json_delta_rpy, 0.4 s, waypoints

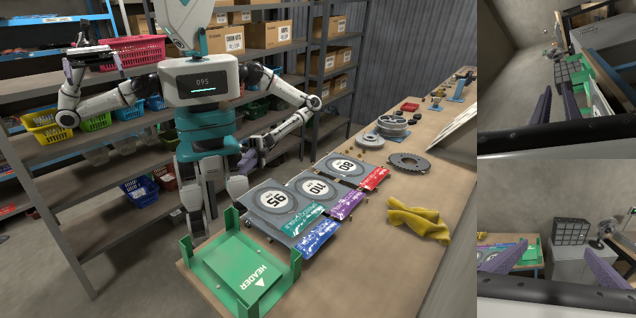R 336 -328 470, 93 22 -29, 23 -97 0, 128. L 453 68 128, 78 -63 7, 13 6 -99, 23. Base. Camera 1199 -107 610, -85 19 -50, 25 97 -7

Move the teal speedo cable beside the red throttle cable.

{"right": {"position": {"x": -0.3, "y": -0.1, "z": 0.3}}, "left": {"position": {"x": -17.4, "y": 53.2, "z": -37.5}, "rotation": {"roll": -4.7, "pitch": 5.7, "yaw": 27.5}}, "base": {"forward": 0.1, "left": 0.0, "turn_left": 0.0}}
